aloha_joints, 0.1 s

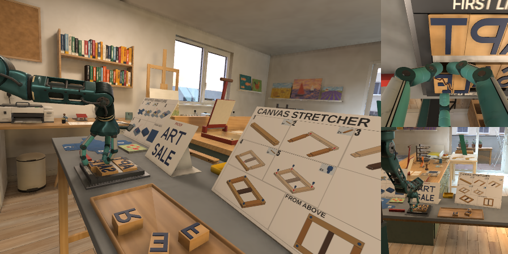R joints -10 28 61 37 -79 107, 523 144 34, -5 -2 -100, -17 -99 3, 38, tips 0 -12 152, 11 6 152, -49 28 153. Torso joints 780. Base. Camera 587 -611 271, 32 94 -14, 95 -32 7
[-0.179, 0.485, 1.058, 0.650, -1.373, 1.862, 0.25, 0.000, -0.012, 0.152, 0.011, 0.006, 0.152, -0.049, 0.028, 0.153, 0.780, 0.000, 0.000, 0.000]

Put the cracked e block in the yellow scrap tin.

[-0.179, 0.475, 1.114, 0.646, -1.406, 1.887, 0.15, 0.000, -0.010, 0.152, 0.010, 0.006, 0.152, -0.036, 0.021, 0.152, 0.780, 0.000, 0.000, 0.000]
